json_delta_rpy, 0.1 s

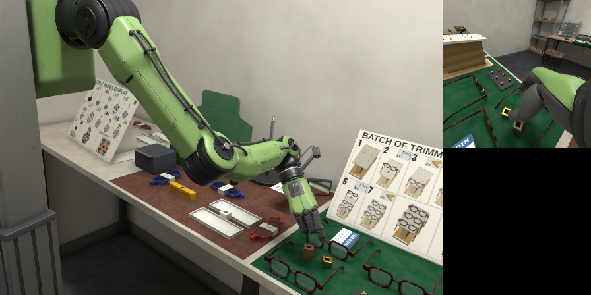R 324 -601 97, 16 -47 -87, -92 -40 4, 27, tips 15 18 124, 15 76 126, 6 44 75, -10 40 67. Base. Camera -480 -759 578, 82 46 -34, 51 -86 7

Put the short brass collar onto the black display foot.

{"arm": {"position": {"x": 0.2, "y": 6.9, "z": -4.4}, "rotation": {"roll": 0.8, "pitch": 0.2, "yaw": -0.6}}}
